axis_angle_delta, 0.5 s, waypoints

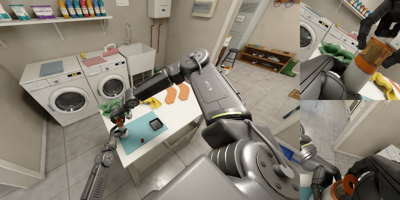R 518 -88 157, -1 -1 -100, 57 82 -1, 30, tips 12 17 104, 20 59 105, 5 59 105, -9 36 47, -18 35 43. L 519 -102 80, 22 -95 -21, -97 -22 0, 26, tips 13 -20 104, 20 -56 105, 5 -59 105, -9 -37 46, -18 -35 43. Base. Head -33 43. Camera 123 -45 664, 61 -39 -69, -54 -84 0

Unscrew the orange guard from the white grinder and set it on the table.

right position: 0.1 0.1 0.1; rotation: 0.01 0.00 1.00 48.4; gripper: 1.5; thumb: 0.0 1.6 -0.4; index: -0.1 -0.8 -0.2; middle: 0.0 -0.8 -0.3; ring: 0.0 0.0 0.0; little: 0.0 0.0 0.0
left position: 0.0 0.0 0.0; rotation: -0.94 -0.02 -0.35 0.2; gripper: 1.0; thumb: -0.1 -1.3 -0.3; index: -0.1 0.7 -0.2; middle: 0.0 0.6 -0.2; ring: 0.0 0.0 0.0; little: 0.0 0.0 0.0
base: 0.0 0.0 0.0
head: 0.1 0.0
